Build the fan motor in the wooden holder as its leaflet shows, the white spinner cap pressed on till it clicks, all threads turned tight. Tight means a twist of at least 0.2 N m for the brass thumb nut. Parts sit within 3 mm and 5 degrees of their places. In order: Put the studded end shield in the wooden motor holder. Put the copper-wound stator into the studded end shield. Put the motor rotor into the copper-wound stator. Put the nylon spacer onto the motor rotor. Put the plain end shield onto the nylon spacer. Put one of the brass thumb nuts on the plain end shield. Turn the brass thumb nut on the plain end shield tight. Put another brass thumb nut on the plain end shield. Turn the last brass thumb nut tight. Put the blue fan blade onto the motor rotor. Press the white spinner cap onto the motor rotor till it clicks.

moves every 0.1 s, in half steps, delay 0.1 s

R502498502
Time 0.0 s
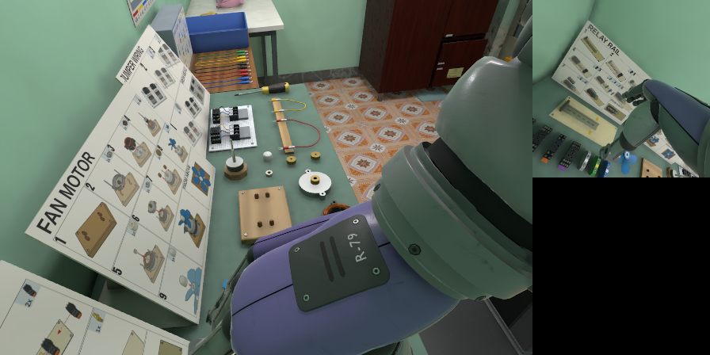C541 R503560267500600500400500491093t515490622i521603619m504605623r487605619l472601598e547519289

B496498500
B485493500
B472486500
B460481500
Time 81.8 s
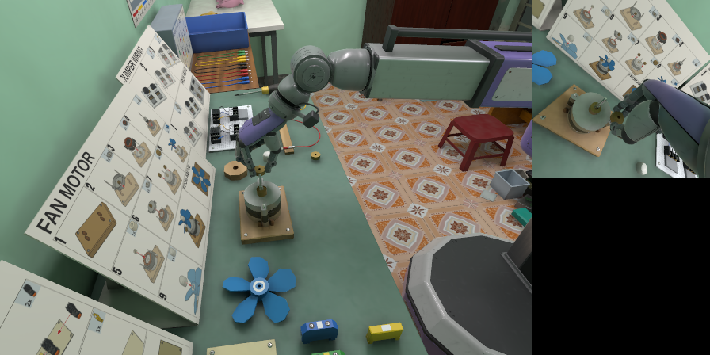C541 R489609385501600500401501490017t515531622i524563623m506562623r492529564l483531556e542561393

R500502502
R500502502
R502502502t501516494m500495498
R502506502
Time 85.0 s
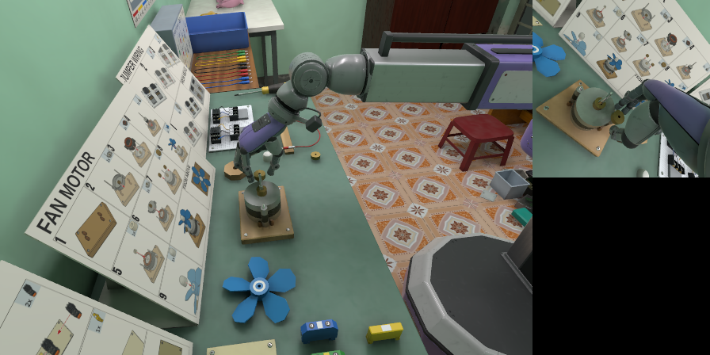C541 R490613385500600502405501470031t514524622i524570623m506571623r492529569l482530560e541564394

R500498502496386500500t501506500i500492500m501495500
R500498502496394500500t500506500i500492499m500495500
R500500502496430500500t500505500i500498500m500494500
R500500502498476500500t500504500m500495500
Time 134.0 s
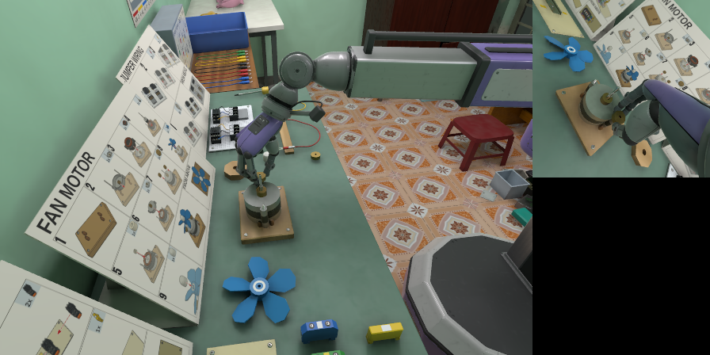C541 R490614384501600500414500450017t512532621i524563622m507564622r492529571l484530562e536566402

R500496502502550502500t509532485i497485495m499483493r500499496l500500498
R500496502502548500500t511533483i497485495m499482492r500499496l500501498
R500496502500548500500r500500496
R502496502500550500500t513533483l500501499
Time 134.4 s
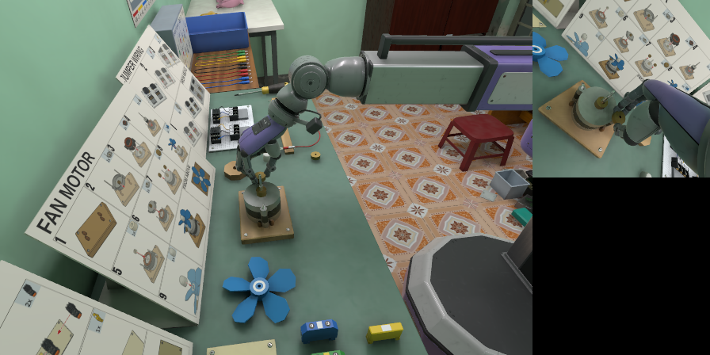C541 R489614384501600500402501482016t509532621i524561622m507564623r492528567l483530558e541566395

R502496504500550500500
R502496504502550500500t514533483r500500497
R500496504502550500500
R500496502500548500500t515534483m498481491
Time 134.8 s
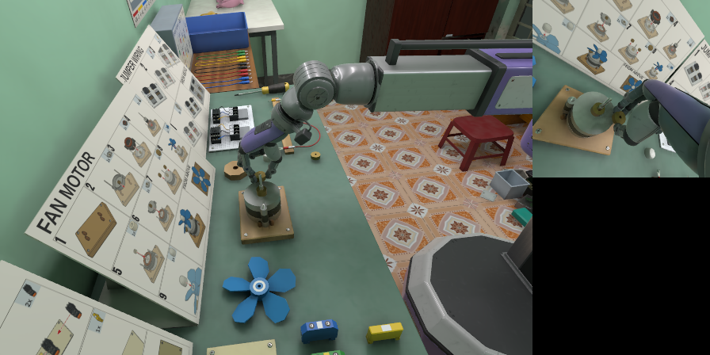C541 R490614384501600500401501517015t511532621i525560622m507565623r492529565l483531557e543566387

R502496504500530502500
hold
R502496504500504500500
hold
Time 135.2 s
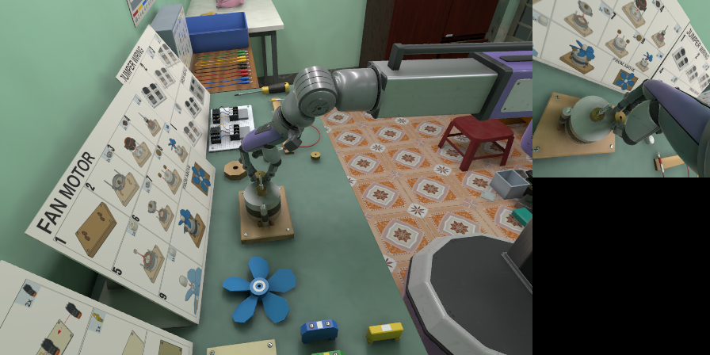C541 R490614384500600500406500534015t514533621i525560622m505565623r492528564l483531557e542566382

hold
R502498502
hold
hold
hold
Rt511532483i496486495m500480490
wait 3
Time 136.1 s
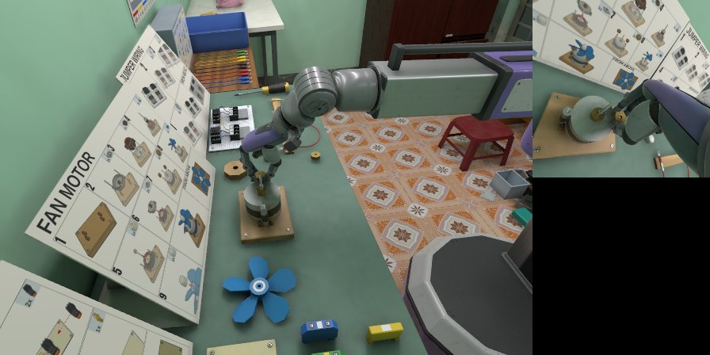C541 R490614384500600500406500534014t514533621i524560622m503563622r492528564l483531557e542566382

R500496502500498500500t508523490i497490497m503487494
R500496504500490500500t502507498i499497499m501496499r500500499
R500496502500460500500t500499500i500501500m500501500r500500501
R500496502500428500500r499500500
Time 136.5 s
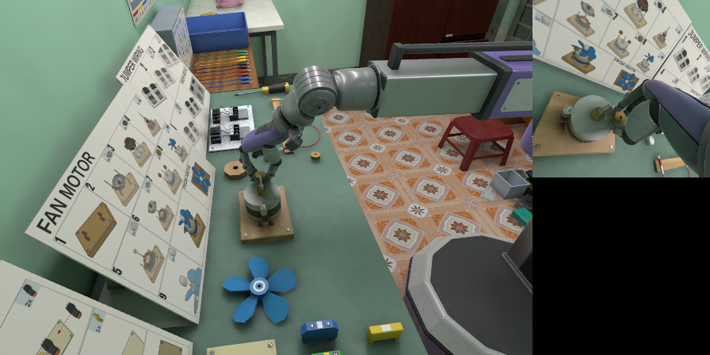C541 R490614384500600500404500529016t514532622i524561622m503564622r492528564l483531557e542566382

R500496502500410500500i500501500m499501500r500500499
R502496502498408500500t499500500m500501500r500500499
R502498502498406500500t498498499i500503500m499503500
R502498502498412500500t498494499i500507500m501505500r500500503l500500502
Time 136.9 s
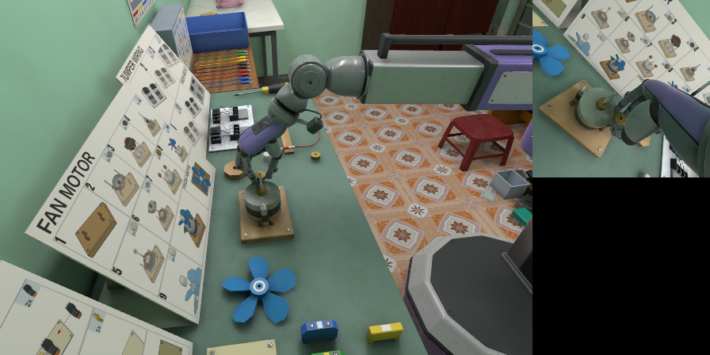C541 R490614384501600501405501469020t515529622i524563622m502565622r492528565l483531557e541565395

R500498502498440500500t499494499i500508500m503505500r500499505l500500508
Rt500496500m503502500r499502508l500500506
R502498502496494500500t501499501i500502501m503501501r499501506l499501509
Rt501501501i500499501r499501504l499501505
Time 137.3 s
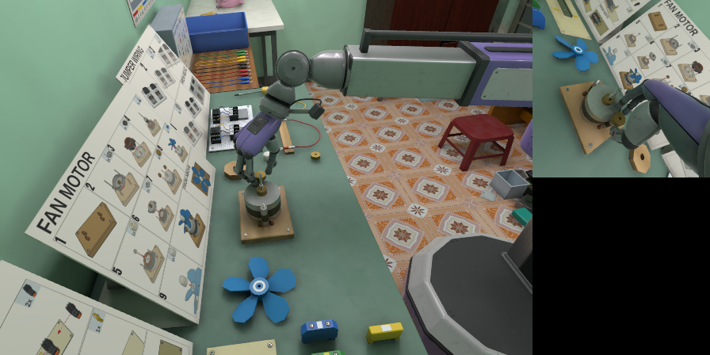C541 R490614384500600501421501439032t514524621i524571622m504570623r492529571l483531563e534565403

Rm501500500r500501503l500501504
Rm501500500r500501503l500501502
Rl500501502
Ri499500500r500501502l500501502
R502498498l500500503
hold
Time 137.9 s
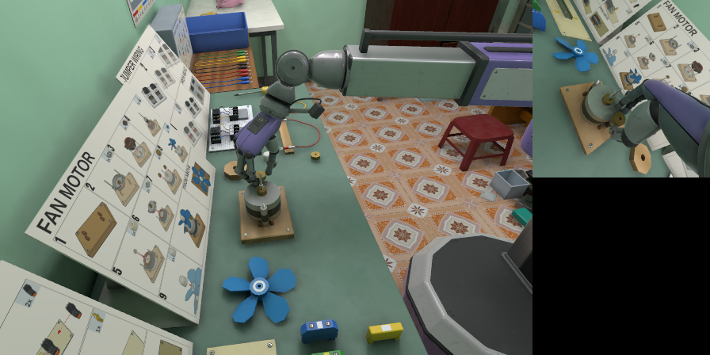C541 R490614385500600500421500439030t515525622i524569623m506570623r492530577l482532568e534566404

hold
hold
R500496504
R500496508502500500500t500502500i500497500m500497500
Rt500506500i500494500m500494500
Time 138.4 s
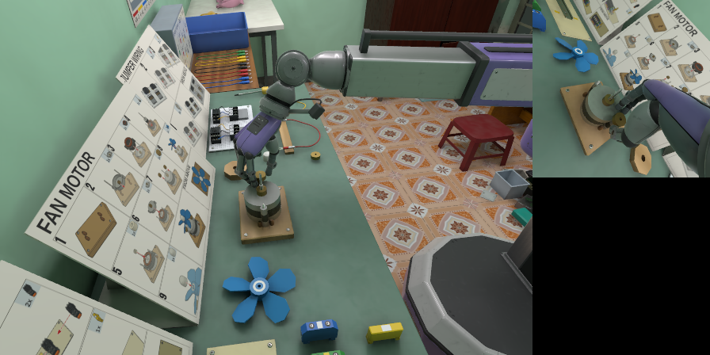C541 R489614384500600500421500439030t515525622i523570623m506570623r492531578l481532570e534566404

Ri500494500
Rt500505500i500493499m500494500
Rt501501500i500498500m500499500
Rt502514495i499493498m500493497r500500498l501500499
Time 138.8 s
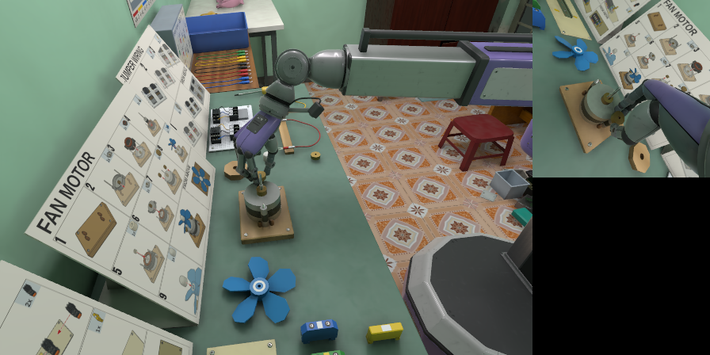C541 R489614385500600501421501439020t515529623i524563623m506564624r492531578l481532570e534565404

Rt503527488i498487496m499487493r500499496l502499496
Rt505535482i497482494m499482491
Rm499483492r500499496l502499496
Rt504533484i498482495m499483492r500499496l502500496
R500496502500504500500r500499496l501500496
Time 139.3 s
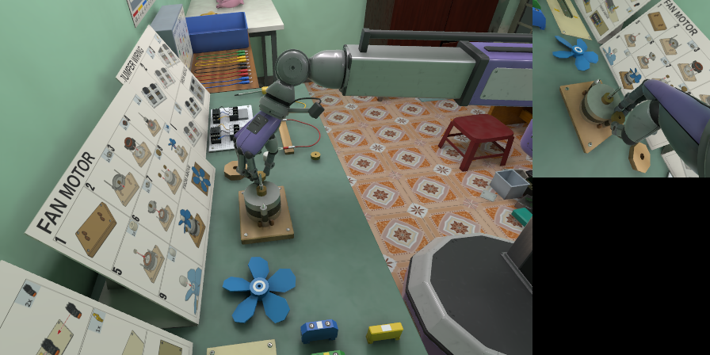C541 R489614385500600501421501439016t515531622i523562622m507563622r492530574l483531566e534565404

R500498502500518502500r500499496l501499496
R502498500500534502500t503531485i497485495m500484493r500499496l501499496
R502498500500544500500t503526488i496488496m500489495r500499496l501500496
R502498500500546500500t504521491i497491497m500490496r500499496
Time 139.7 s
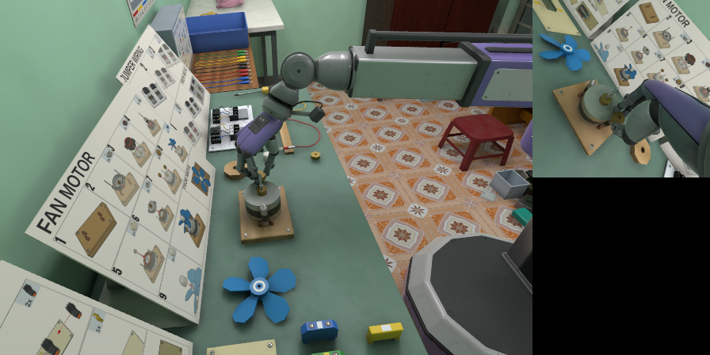C541 R489614385500600501412500452015t513531622i525561623m506563622r492529570l484530560e537566402

R500498502500546500500t505519492i497491498m499490496r500499496
R500496502500544500500t508523491i498490497m499488495r500500496l500501499
R500496504500534502500t510528487i497487496m499485493
R500498504500522502500t512528487l500500499
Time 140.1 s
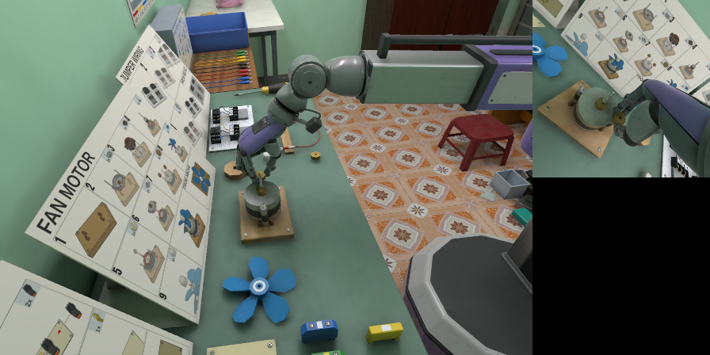C541 R489614385500600500402500481015t509532621i525560622m506563623r492528566l484531557e541565395

R500496504502516500500r500500497
R500496506502516500500t515529486i496488496m500484493
R500496506500516500500
R500496506500518500500t516530486i496487496m499484493
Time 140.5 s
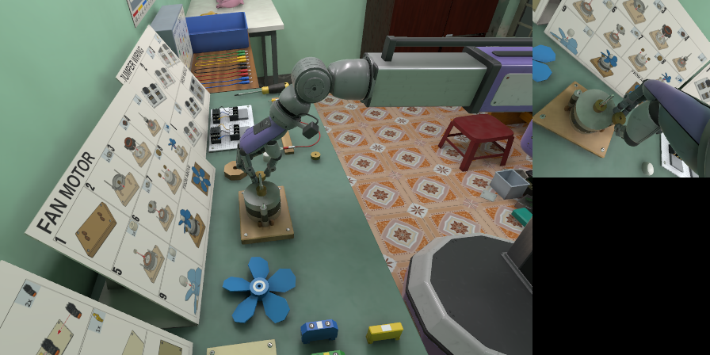C541 R489614385500600500400500493015t508532621i525560622m507563623r492528564l483531556e542566392

R502496502500528500500
R502498500502538500500t515528487m498487494
R502498500500534500500
R500498500500524500500t516526488i498486496m499489495
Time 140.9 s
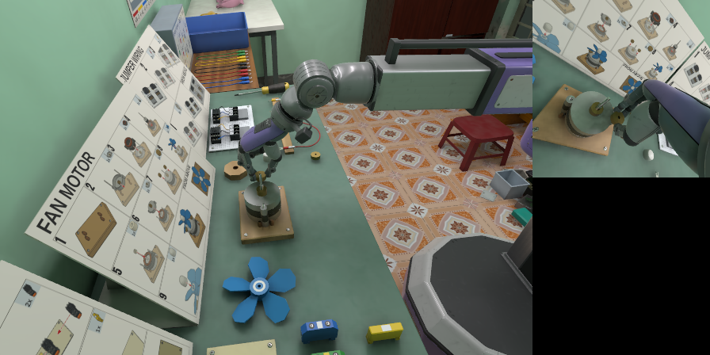C541 R489614385500600500401500514015t509532621i523561623m506561622r492528564l483531556e543566388

R500498500500518500500t517525489i498486496m499491496
R500498498500516500500t517523490i497487496m500493497
R502498498500516500500t516521491m500496498
R500498498500514500500t515519493i497489497m501497499
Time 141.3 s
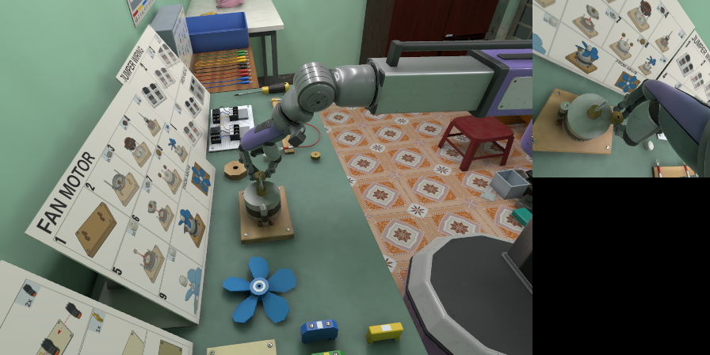C541 R489614386500600500403500526014t509532621i524562623m505559621r492528564l483531556e542566385

R500498498500510498500t516522491i497486496m500496498
Rt518525489i497485495m500494497
Ri497484495m500493497
hold
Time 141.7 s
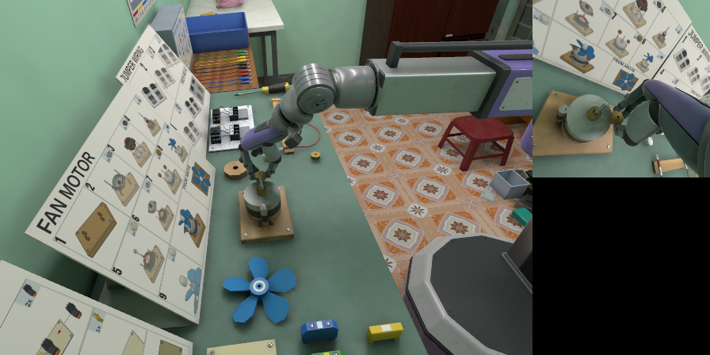C541 R489614386500600500405500531014t509532621i524562623m506559621r492528564l483531556e542565383

Rt518526488i496483495
R502498500500500500500t518527487
Ri496482494
Ri496483494
hold
